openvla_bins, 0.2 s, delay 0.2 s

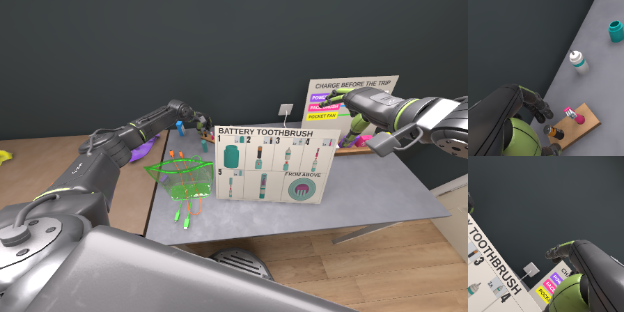R 262 -86 403, 1 21 98, -31 -93 21, 96, tips 15 -12 123, 23 106 124, 6 106 125, -10 40 66, -21 39 60. L -154 -132 824, 0 61 79, -51 68 -53, 36, tips 15 -21 124, 23 -71 125, 7 -72 125, -10 -40 66, -22 -39 60. Base. Camera 619, 0 -62 -79

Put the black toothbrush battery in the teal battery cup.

128 128 128 128 128 128 255 128 128 128 128 128 128 128 128 128 128 128 128 128 128 128 128 128 128 128 128 128 65 128 127 128 128 130 128 128 130 128 128 128 128 128 128 128 128 128 128
